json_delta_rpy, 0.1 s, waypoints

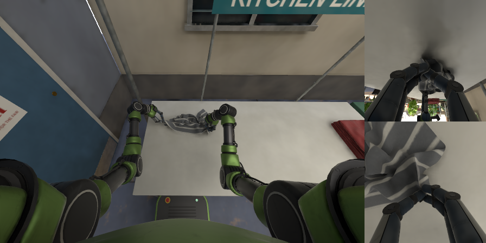R 571 -196 833, -1 -2 -100, -32 -95 2, 0, tips 0 -9 144, 12 2 146, -12 1 145. L 643 150 838, -11 -55 -83, 96 -28 5, 0, tips 0 5 145, 12 -2 146, -12 -4 148. Base. Head 0 55. Camera 107 0 1593, 57 0 -82, 0 -100 0

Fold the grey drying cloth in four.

{"right": {"position": {"x": 9.6, "y": -4.6, "z": 36.3}, "rotation": {"roll": 9.7, "pitch": -3.0, "yaw": 0.9}, "thumb": {"thumb_x": 0.0, "thumb_y": 29.3, "thumb_z": -18.6}, "index": {"index_x": 0.0, "index_y": -23.4, "index_z": -14.4}, "middle": {"middle_x": 0.0, "middle_y": -22.9, "middle_z": -14.0}}, "left": {"position": {"x": -9.9, "y": 4.6, "z": 33.9}, "rotation": {"roll": -1.3, "pitch": -9.7, "yaw": 2.9}, "thumb": {"thumb_x": 0.0, "thumb_y": -16.3, "thumb_z": -8.3}, "index": {"index_x": 0.0, "index_y": 11.3, "index_z": -5.4}, "middle": {"middle_x": 0.0, "middle_y": 15.4, "middle_z": -7.4}}, "base": {"forward": -0.4, "left": -0.7, "turn_left": 0.0}, "head": {"pan": 0.0, "tilt": -0.2}}
